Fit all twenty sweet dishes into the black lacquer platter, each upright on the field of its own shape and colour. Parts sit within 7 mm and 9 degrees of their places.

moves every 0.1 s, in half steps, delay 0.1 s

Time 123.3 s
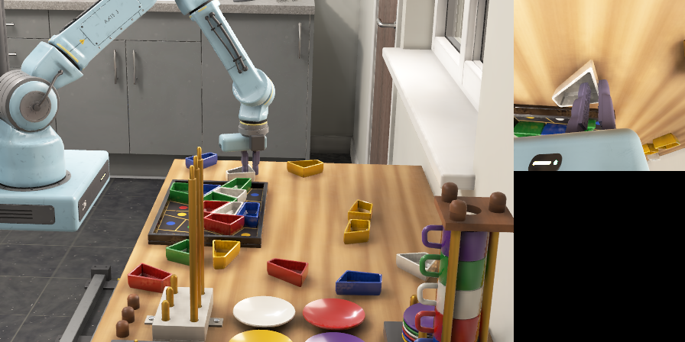C519 R499667725499600500597501525013e449552730

hold
hold
hold
hold
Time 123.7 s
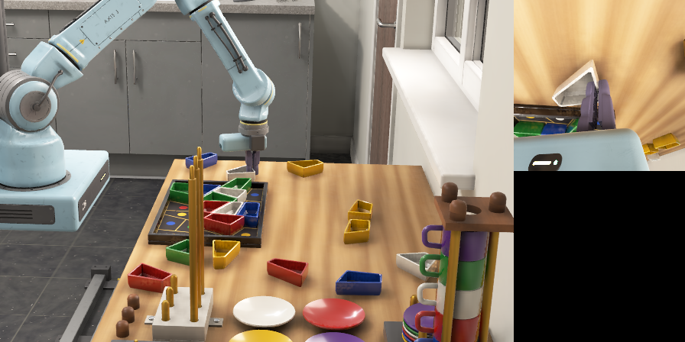C519 R499667725499600500597501525003e449552730

hold
R500484500
R500468500
R498458499
R499458496500496500500
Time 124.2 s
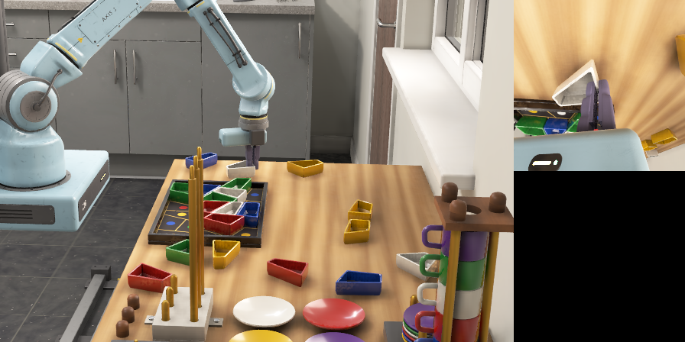C519 R499663725499600500597501525003e448550730

R493464481500484500500
R486472461500470500500
R480482432500448500500
R471490409499430502500
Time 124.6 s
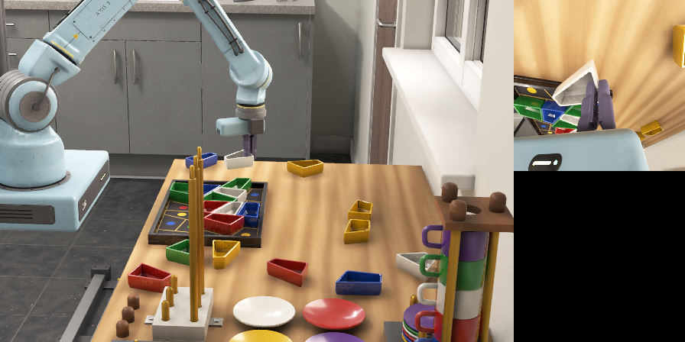C519 R497656719500600500591500542003e444544725

R465496395499420502500
R462500390498414499500
R463500388498412499500
R461500385498412501500
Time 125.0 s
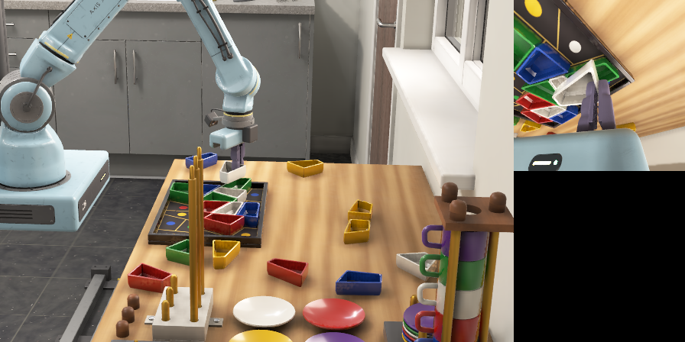C519 R489655697500600499550501586003e444537705

R461500385499412502500
R461498385500410500500
R461500387498412499500
R461500387498412499500
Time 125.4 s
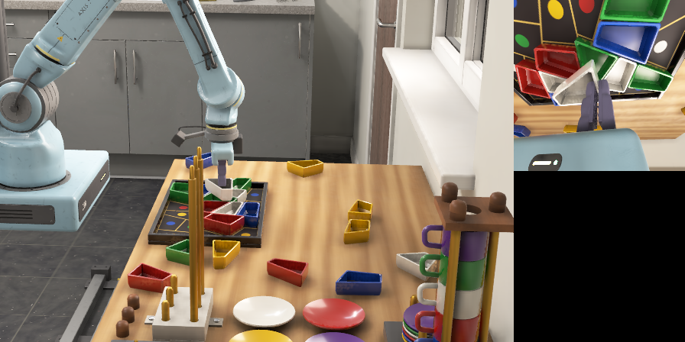C519 R481655672500600499486501599003e442533682

R463502388498414499500
R463504388498416499500
R466506405500428500500
R473506424500442500500
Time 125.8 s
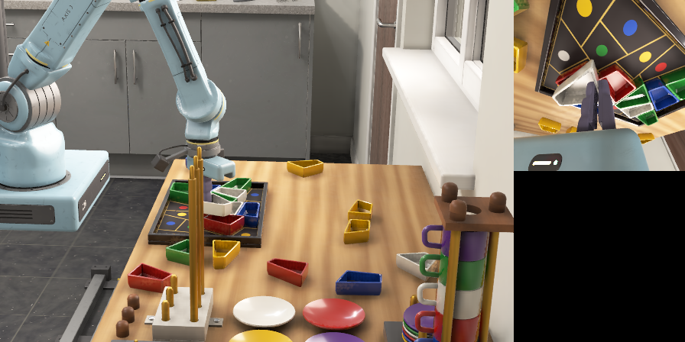C519 R473656648501600499430501571003e435533660

R484504452498462499500
R492504477498480499500
R498502493
hold
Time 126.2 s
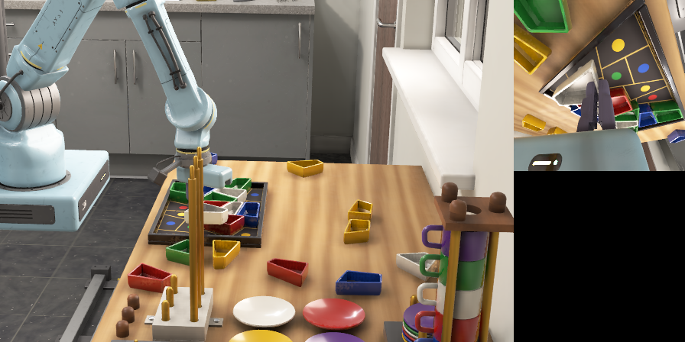C519 R470657639501600499414502551003e430535650

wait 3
R500500500
R500504500502500501500
R498510499
R499512498
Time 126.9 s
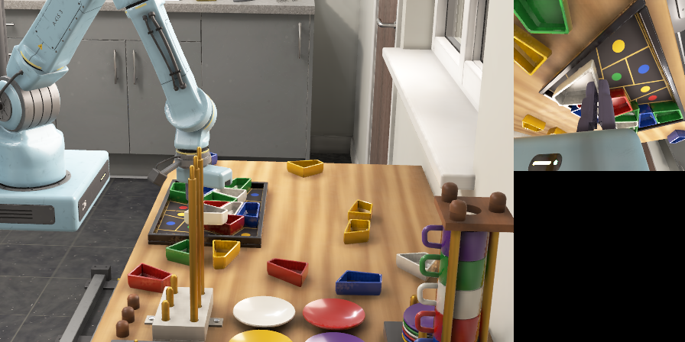C519 R470657639501600499414501551003e430535649

R500510500
R501510502
R501510502
R501508502
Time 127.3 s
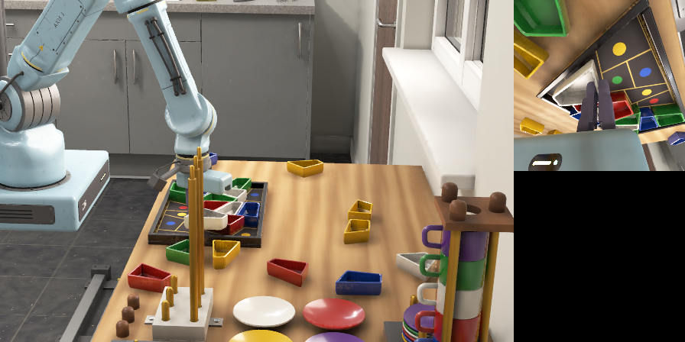C519 R470660639501600500414501551003e432536648

R501506502
R499508502
R500510500
R500510500
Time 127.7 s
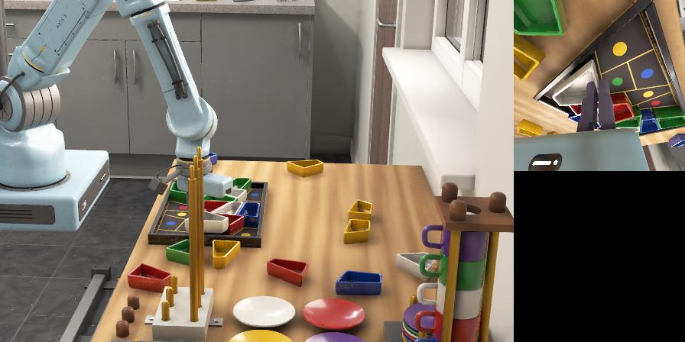C519 R470661640501600500414501551003e433538648

R500512500
R500512500
R500510500
R500508500
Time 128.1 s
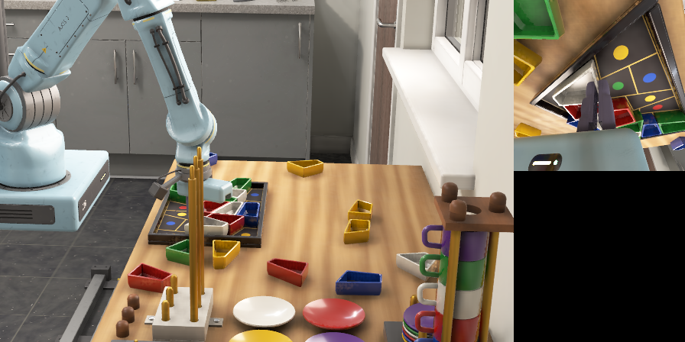C519 R470664639501600500414501552003e435539648

R500506500
hold
R500502500500500500510
R500502500500500500507
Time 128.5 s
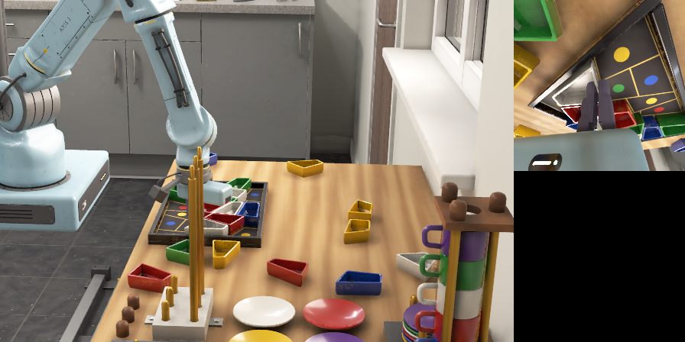C519 R470665640501600500414501552003e436540648

hold
hold
hold
hold
R498488501
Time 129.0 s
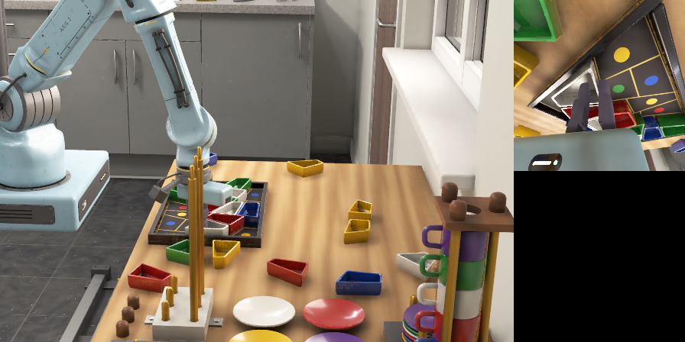C519 R470665640501600500414501552013e436540648

R496478501
R498472501
R499474498500504500500
R496480486500520500500
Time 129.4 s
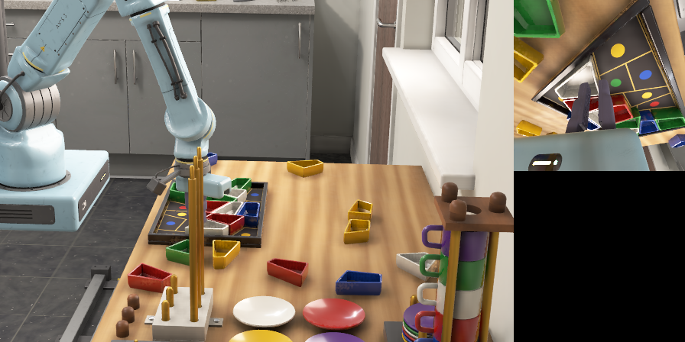C519 R470661640501600500414501552013e433537649

R490486470500540500500
R483494450502568501500
R475498433502592501500
R470502423501606502500
